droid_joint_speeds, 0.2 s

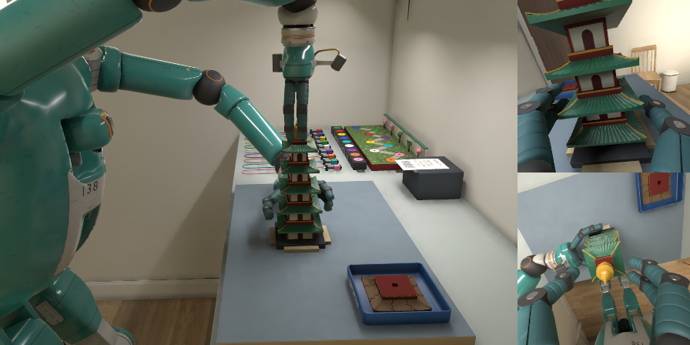R joints 133 35 -103 68 124 -82 156, 545 -14 255, 1 0 -100, -21 -98 0, 69, tips 0 -44 145, 12 43 147, -12 42 147. L joints 85 44 -99 67 28 56 124, 544 -10 85, -1 -100 -4, -98 2 -22, 105, tips 0 59 146, 12 -66 147, -12 -58 147. Torso joints 445. Base. Camera 459 -795 464, 1 93 -36, 100 -2 -3

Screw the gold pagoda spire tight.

[0.05, 0.00, 0.04, -0.07, 0.02, -0.10, -0.03, 0.45, 0.000, 0.000, 0.000, 0.000, 0.000, 0.000, 0.000, 0.000, 0.000, 0.00, 0.00, 0.00, 0.01, 0.00, 0.00, 0.00, 0.19, 0.000, 0.000, 0.000, 0.000, 0.020, -0.005, 0.000, 0.000, 0.000, 0.000, 0.000, 0.000, 0.00]
